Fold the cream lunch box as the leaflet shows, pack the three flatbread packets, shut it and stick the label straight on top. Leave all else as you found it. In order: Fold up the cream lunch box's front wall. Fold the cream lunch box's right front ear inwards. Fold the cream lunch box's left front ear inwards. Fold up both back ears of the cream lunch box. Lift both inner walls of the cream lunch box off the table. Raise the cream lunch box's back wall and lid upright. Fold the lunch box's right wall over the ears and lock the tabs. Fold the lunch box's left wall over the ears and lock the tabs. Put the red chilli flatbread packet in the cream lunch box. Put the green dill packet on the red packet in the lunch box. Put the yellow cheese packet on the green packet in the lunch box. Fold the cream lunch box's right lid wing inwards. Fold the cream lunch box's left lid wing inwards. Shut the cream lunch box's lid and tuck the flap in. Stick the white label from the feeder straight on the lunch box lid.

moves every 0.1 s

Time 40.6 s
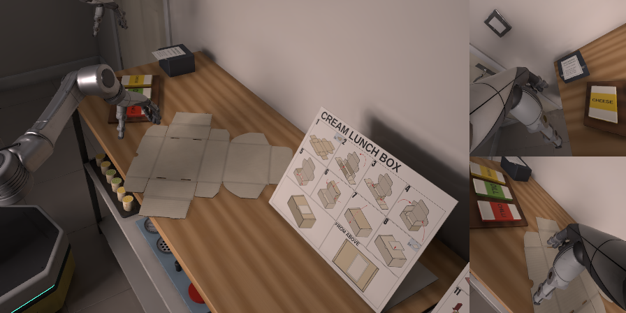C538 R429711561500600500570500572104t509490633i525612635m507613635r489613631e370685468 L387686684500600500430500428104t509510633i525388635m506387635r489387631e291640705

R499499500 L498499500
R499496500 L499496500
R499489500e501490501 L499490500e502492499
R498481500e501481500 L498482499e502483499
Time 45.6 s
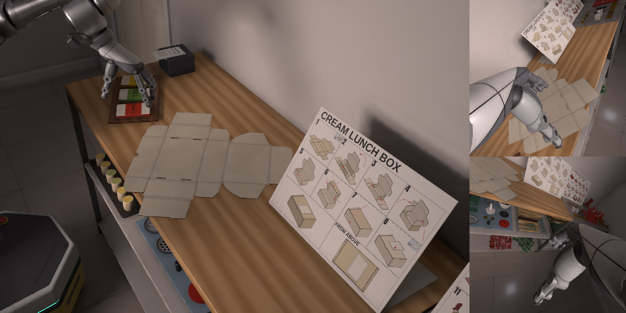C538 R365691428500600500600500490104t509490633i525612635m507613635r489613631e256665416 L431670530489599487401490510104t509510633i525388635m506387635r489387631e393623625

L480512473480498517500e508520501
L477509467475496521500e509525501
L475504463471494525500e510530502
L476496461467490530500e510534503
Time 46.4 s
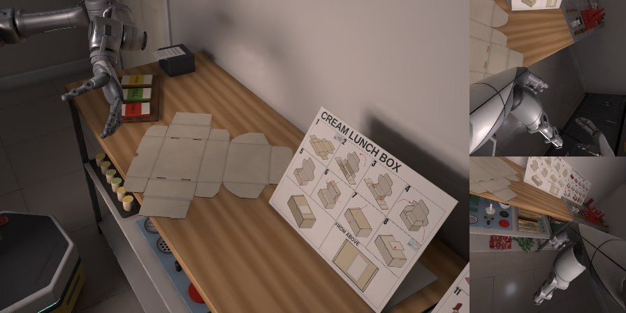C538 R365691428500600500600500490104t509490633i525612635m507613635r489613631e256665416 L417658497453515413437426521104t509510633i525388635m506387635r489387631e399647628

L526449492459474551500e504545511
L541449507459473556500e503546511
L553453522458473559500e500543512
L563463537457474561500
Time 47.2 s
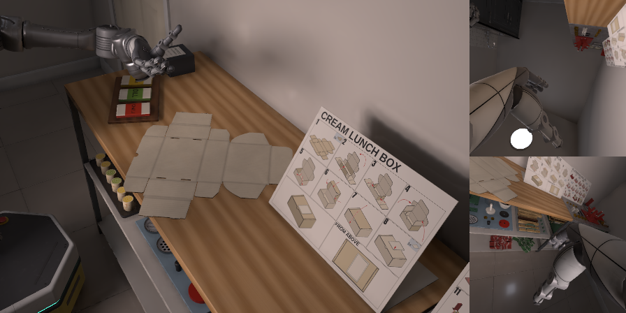C538 R365691428500600500600500490104t509490633i525612635m507613635r489613631e256665416 L470633530583451474517478596104t509510633i525388635m506387635r489387631e398678639

L553537583447478559500e490538512
L542550584446477556500e489536512
L530560583446475553500e488533512
L519571578448472551500e489527511
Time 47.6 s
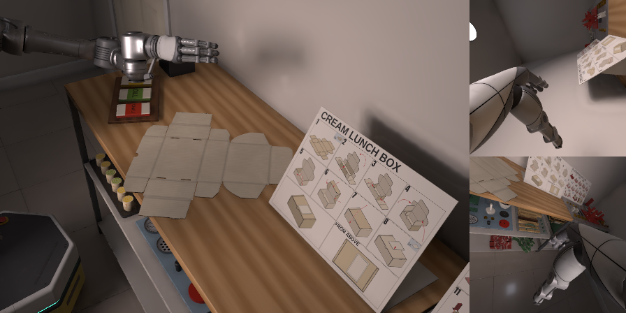C538 R365691428500600500600500490104t509490633i525612635m507613635r489613631e256665416 L487658566595527516472551582104t509510633i525388635m506387635r489387631e394692646

L511580567454471551500e491519509
L504581545468476549500e496507505
L499569518486488542500e503494497
L497552499498500534500e508484492
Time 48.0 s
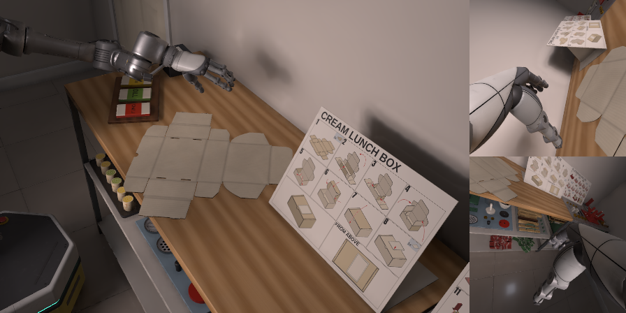C538 R365691428500600500600500490104t509490633i525612635m507613635r489613631e256665416 L487692580553583516422540549104t509510633i525388635m506387635r489387631e391696649

L496537488503509528500e510478490
L494527485504514524500e510476490
L493519484503516520500e509476490
L492513484501516517500e508476490
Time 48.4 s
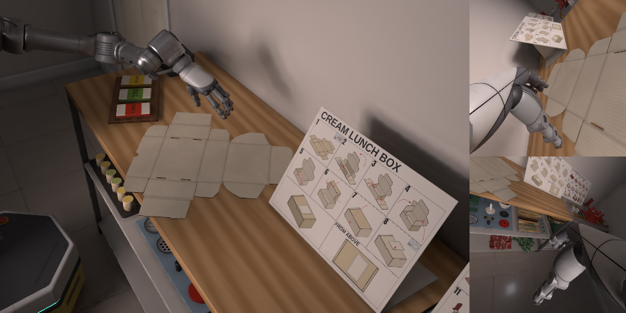C538 R365691428500600500600500490104t509490633i525612635m507613635r489613631e256665416 L484705573526596514425511566104t509510633i525388635m506387635r489387631e395687646

L491508485500515514500e507477491
L491504486498514512500e506478492
L490501487497512511500e504481493
L491498488496511509500e505483491
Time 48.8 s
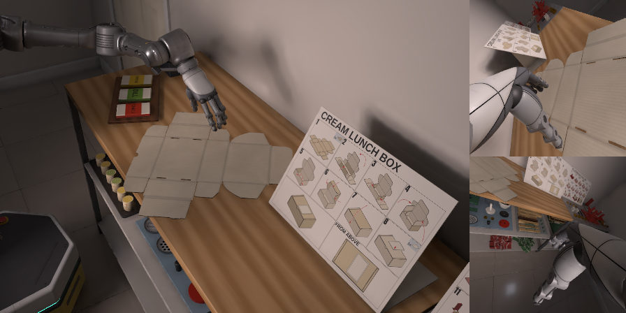C538 R365691428500600500600500490104t509490633i525612635m507613635r489613631e256665416 L480707567511599508438500579104t509510633i525388635m506387635r489387631e398678643

L491497490496510508500e503485493
L492496492496508507500e502487494
L493495493496507505500e502488495
L494495494497505504500e502490494
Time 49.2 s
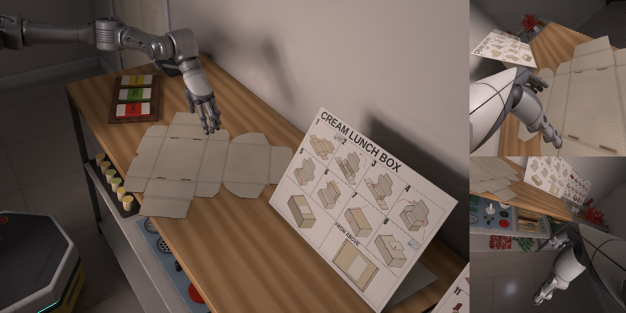C538 R365691428500600500600500490104t509490633i525612635m507613635r489613631e256665416 L476706563502600502448499586104t509510633i525388635m506387635r489387631e399672641

L496495496497504503500e501493495
L497497497
L498498499499501501500
hold
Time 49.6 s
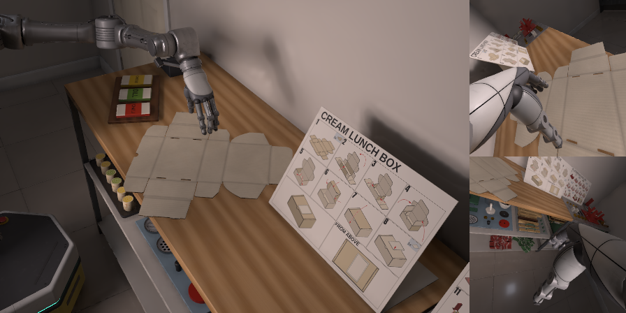C538 R365691428500600500600500490104t509490633i525612635m507613635r489613631e256665416 L476705561500600500451500587104t509510633i525388635m506387635r489387631e399670640

hold
hold
hold
hold
L498498502
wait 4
R499500501
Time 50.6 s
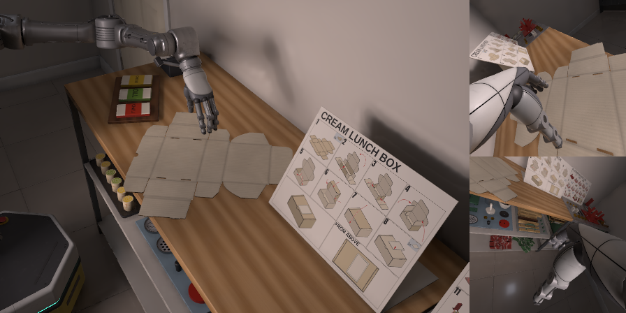C538 R365691428500600500600500490104t509490633i525612635m507613635r489613631e256665416 L475705561500600500451500587104t509510633i525388635m506387635r489387631e399670640

R500501500501501500500e503504498
R501503500502502499500e505508499
R503506499502503499500e504512499 Le500500498
R504509499503504499500e506514499
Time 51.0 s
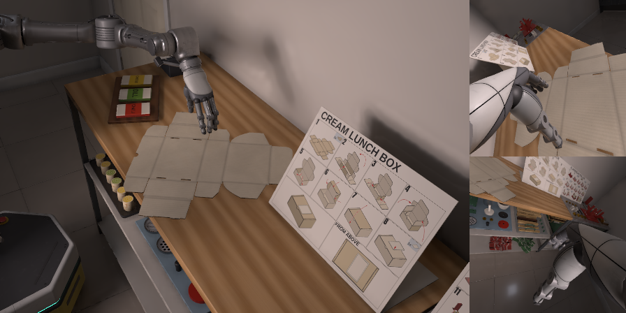C538 R366693427500600502599500488104t509490633i525612635m507613635r489613631e257669416 L475705561500600500451500587104t509510633i525388635m506387635r489387631e399670640

R506512500504504499500e508520498
R508514502505504498500e510525499
R511517504506505498500e514529499
R516517507506505498500e519529499
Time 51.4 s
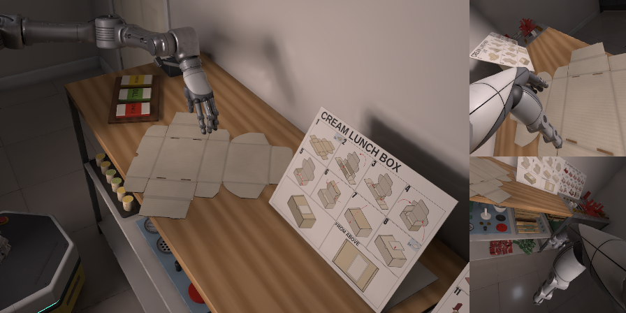C538 R370699428503599510598499481104t509490633i525612635m507613635r489613631e261679415 L475704561500600500451500587104t509510633i525388635m506387635r489387631e399669640

R519520512507504498500e524533500
R524520517507504498500e529535501
R529520523508503498500e534534502
R533519529508502498500e541536504
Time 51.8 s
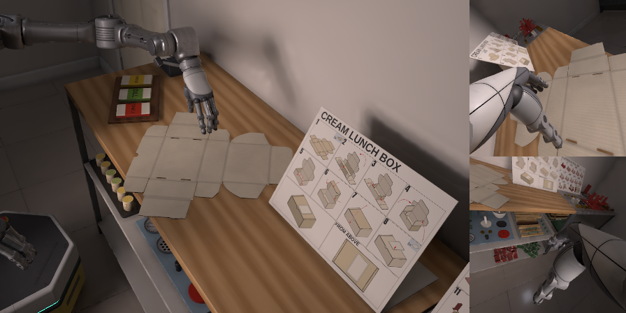C538 R380708435505598520597500476104t509490633i525612635m507613635r489613631e272693416 L475705561500600500451500587104t509510633i525388635m506387635r489387631e399670640

R537517536507500499500e547534506
R540514543506499499500e553531508
R543510550505498498500e557527511
R543506557504496498500e561524514
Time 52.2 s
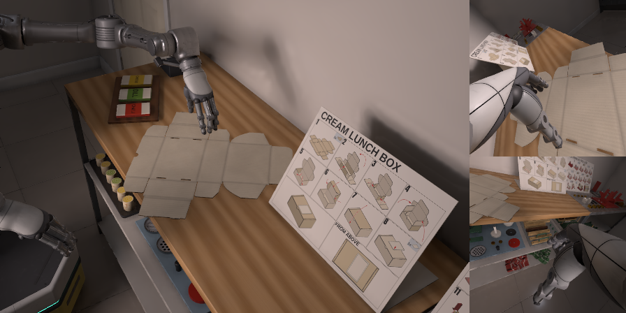C538 R397715452505595529597502477104t509490633i525612635m507613635r489613631e293705419 L475705561500600500451500587104t509510633i525388635m506387635r489387631e399670640

R542502563503495498500e564518517
R540499566501494498500
R536495569498493498500
R532493570496493497500e564499524
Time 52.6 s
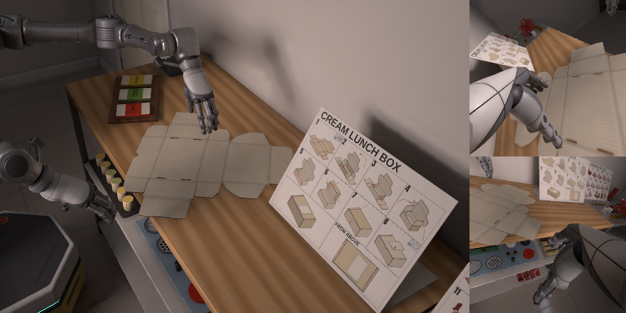C538 R415715479504595531599501485104t509490633i525612635m507613635r489613631e320710427 L475705561500600500451500587104t509510633i525388635m506387635r489387631e399670640

R527491570494493497500e561493525
R522490568493492496500e557488526
R517489564492492496500e552485526
R512488560492493495500e548483527
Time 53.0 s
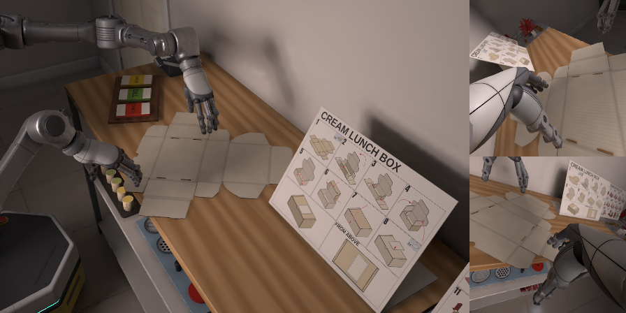C538 R425712507505598521600496496104t509490633i525612635m507613635r489613631e345705437 L475705561500600500451500587104t509510633i525388635m506387635r489387631e399670640

R509488554492494494500e542482526
R506488548492494494500e536481524
R504489541492495495500e531481522
R502490534493496495500e525482519
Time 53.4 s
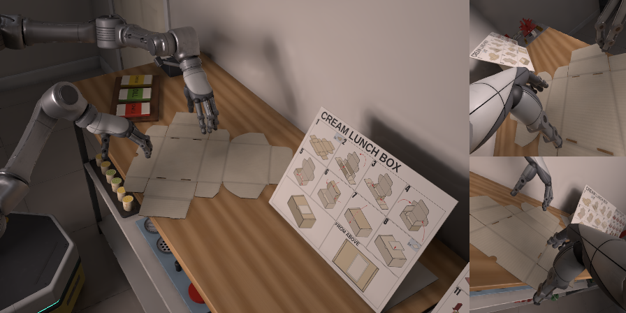C538 R428707527511599509599488506104t509490633i525612635m507613635r489613631e361696448 L475705561500600500451500587104t509510633i525388635m506387635r489387631e399670640

R500492527495497495500e519485516
R499494521496497496500e514489513
R499496515497498497500e510492510
R499497509498499499500
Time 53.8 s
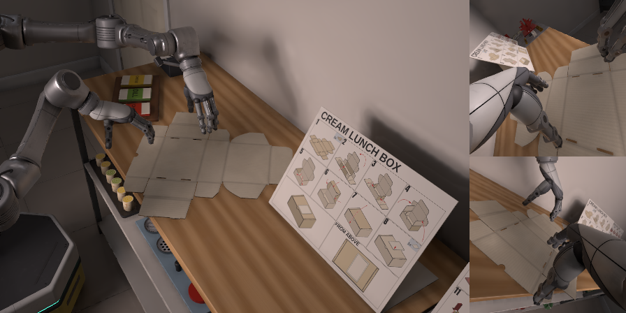C538 R429705536517599502598483510104t509490633i525612635m507613635r489613631e368691453 L475705561500600500451500587104t509510633i525388635m506387635r489387631e399670640

hold
hold
hold
hold
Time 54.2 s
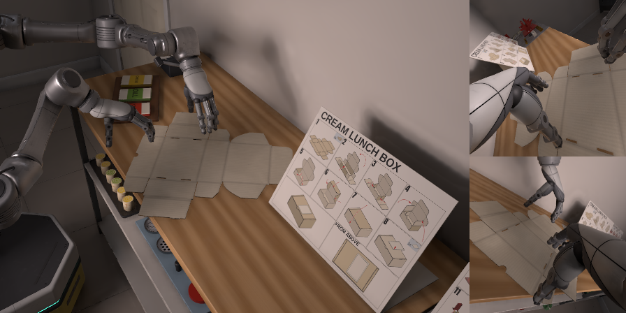C538 R429705537517599502598483511104t509490633i525612635m507613635r489613631e368690454 L475705561500600500451500587104t509510633i525388635m506387635r489387631e399670640

hold
R499498500
hold
R498498500
hold
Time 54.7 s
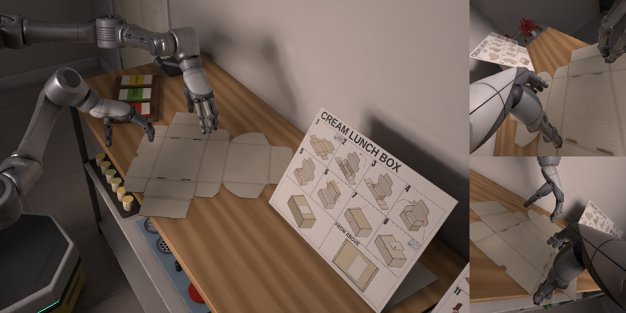C538 R429705537517599502598483511104t509490633i525612635m507613635r489613631e368690454 L475705561500600500451500587104t509510633i525388635m506387635r489387631e399670640

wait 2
Lm500501500
Li498500500m499513501r500507501
Li495500500m499546486r499535497
Li493500500m499558464r499565471
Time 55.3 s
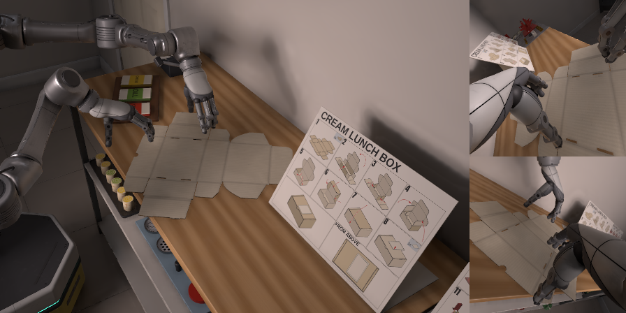C538 R429705537517599502598483511104t509490633i525612635m507613635r489613631e368690454 L475705561500600500451500587090t509510633i521388635m506419630r488410631e399670640

Li494500499m501548451r500558448
Lm501521463r500532446
Lm501506483r501507472
Lm501502493r501501492
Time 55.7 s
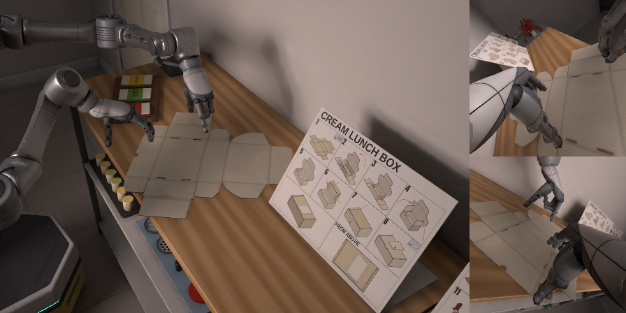C538 R429705537517599502598483511104t509490633i525612635m507613635r489613631e368690454 L475705561500600500451500587072t509510633i517392636m506453585r489457576e399670640

Lm500500495r501500496
Rm500499500
Ri498500500m499487501r500493501
Ri495500500m498454486r499465497
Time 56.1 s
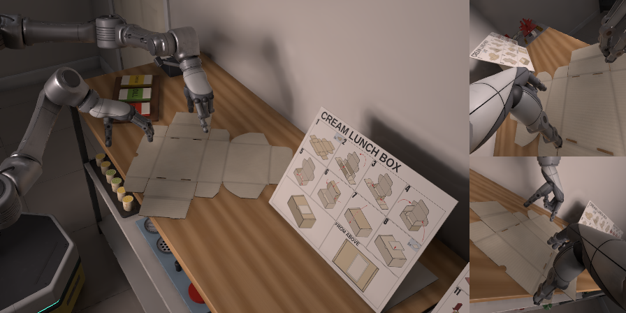C538 R429705537517599502598483511103t509490633i524612635m506605636r489609632e368690454 L475705561500600500451500587072t509510633i517392636m506453581r489457572e399670640

Ri493500499m499442464r500435471
Ri494500499m501452451r500442448
Rm502479463r503469446
Rm501494483r501493467
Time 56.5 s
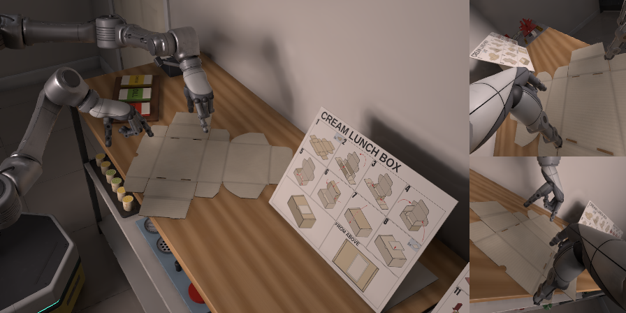C538 R429705537517599502598483510074t509490633i517612634m506548587r489544578e368690454 L475705561500600500451500587072t509510633i517392636m506453581r489457572e399670640

Ri499500500m501498493
Rm500500495r500500497
hold
hold
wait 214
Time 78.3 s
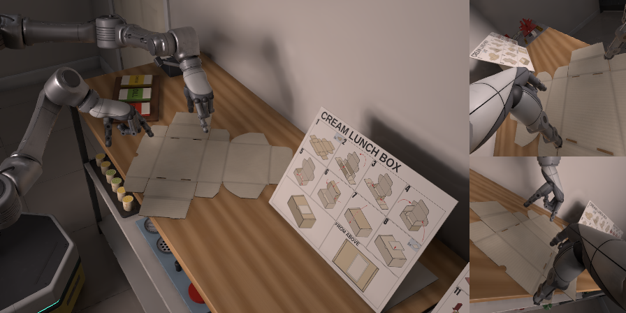C538 R429705537517599502598483511074t509490633i516612634m507547581r489544572e368690454 L475705561500600500451500587072t509510633i517392636m506453581r489457572e399670640

R499505503500501500500t500503501i500495502 L500511495500501500500
R499510505500502500500t501506501i500490502 L502524490500502500500
R500513506500503501500t501509501i500488501 L503531488500502500500
R500512506500503501500t502511500i500489500 L503530489500502499500
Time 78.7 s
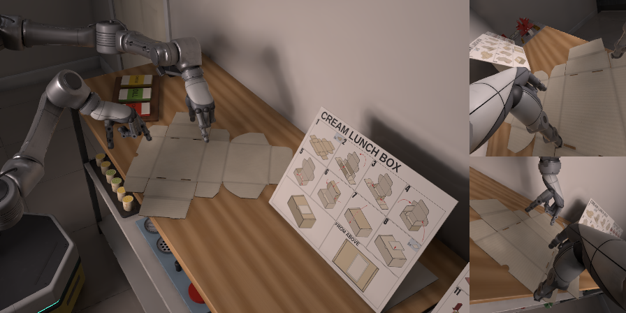C538 R429708538516599502598484508063t510496634i516602636m507547581r489544572e369692456 L476713558499600500453500588072t509510633i517392636m506453581r489457572e399674636

R499512506500503501500t502509499i500491498 L502529489500502499500
R498512506500503501500t502509499i500491495 L502528489500502499500
R499511506500503501500t502509496i500490492 L501524492500502500500
R499511506500503501500t502510493i500490490 L500519497
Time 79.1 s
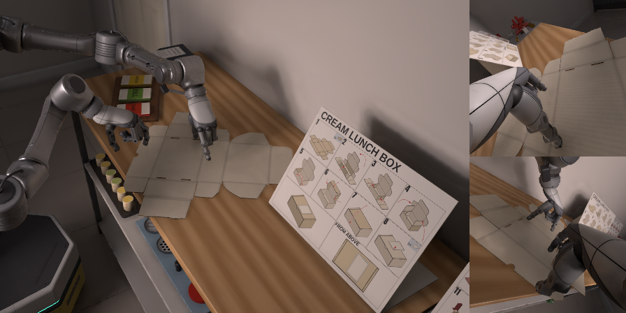C538 R429714541514599501599486504044t512508633i516589631m507547581r489544572e370696459 L478725554499600500456499590072t509510633i517392636m506453581r489457572e399679630

R499512506499503501500t503510490i500496495 L499514499
R499512506499503501500t502508492i500496496 L499512500
R499512506500503501500t501502496i500497498 L498512501
R499512506500503501500t500501498 L498512501
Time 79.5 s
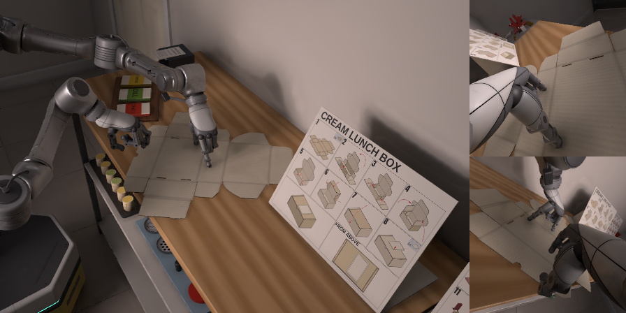C538 R428719543513599500599487499030t514519623i516582624m507547581r489544572e370699463 L478730553500600500456500590072t509510633i517392635m506453581r489457572e398682629

R499513506500503501500e502505507 L498510501500500500500i500495498
R501512505500503502500t500502499
R501508503t499500503i500498500m500500499r500500499 L499510501i500494498
Rt500505501i501493499m500500497r500500497
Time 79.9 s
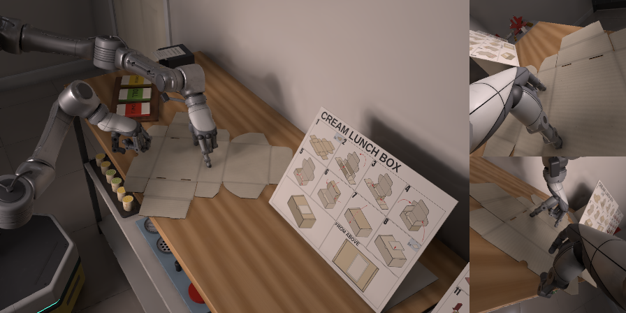C538 R428724545511599499599489495029t515519622i517580623m507547580r489544572e371701465 L478730553501600499456501590073t509511633i516391635m506453581r489457572e398683629

Rt499500500i500499500m500499500r500500499 Li500493498
Rt500501498i499502500m500500501r500500501 Li501493498
Ri499505501 Lt500499500
Li501494498
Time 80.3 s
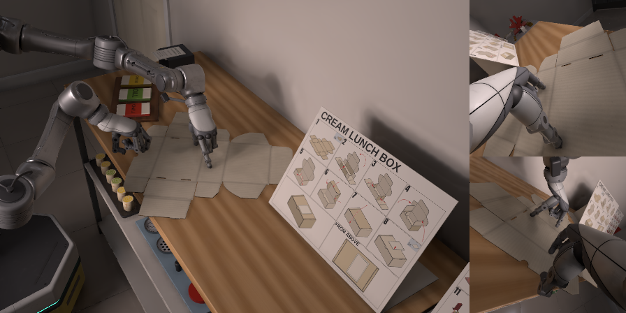C538 R428724545511599499599489496027t515520622i517580623m507547580r489544571e371701465 L478731553500600500456500590075t509511633i516387634m506453581r489457572e398683628

R501499500i500501500
R502499500
Lt501497501
Li501498499
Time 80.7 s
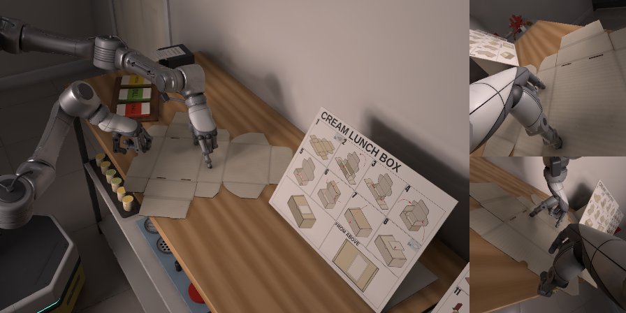C538 R429724545511599499599489496028t515521622i517581623m507547581r489544572e371701465 L478731553500600500456500590076t509511632i516386634m506453581r489457572e398683628

hold
hold
Li501499500
Lt501496501
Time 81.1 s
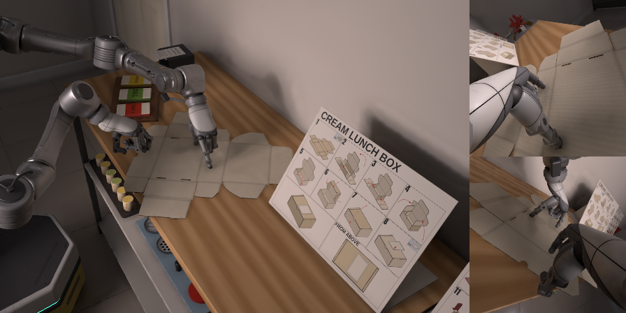C538 R429724545511599499599489496028t515521622i517581623m507547581r489544572e371701465 L478731553500600500456500590076t509511632i516386633m506453581r489457572e398683628

Li501500501
hold
Lt501495501i501501500
R500508500 L499511501
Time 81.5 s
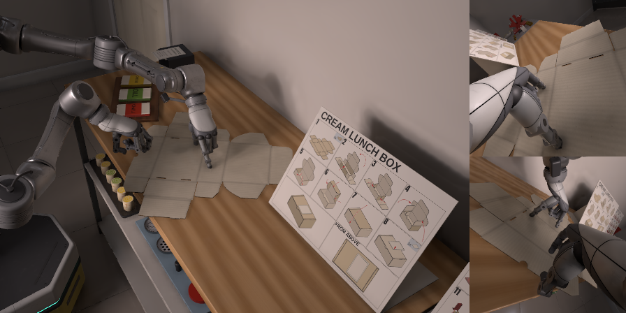C538 R429724545511599499599489496028t515521622i517581623m507547581r489544572e371701465 L478731553500600500456500590076t509512632i517387634m506453581r489457572e398683628

R501519500 L499513501
R502524500 L499514501
R502521500 Li501500500
R504514500
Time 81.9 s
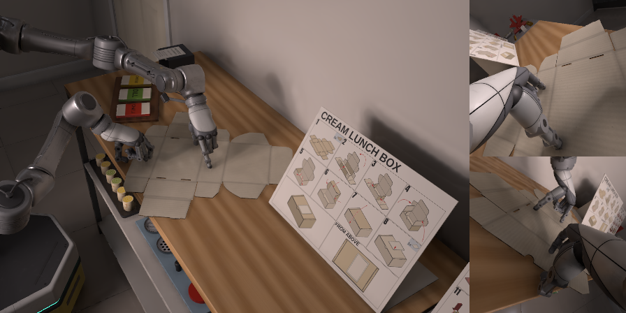C538 R429732545511599499599489496028t515521622i517581623m507547581r489544572e369706465 L478731553501600500456500590076t509512632i517388634m506453581r489457572e398683628

R506506499 Li501500500
R507503499 Li501500500
R508503499t500501501 Li500500501
R509503499
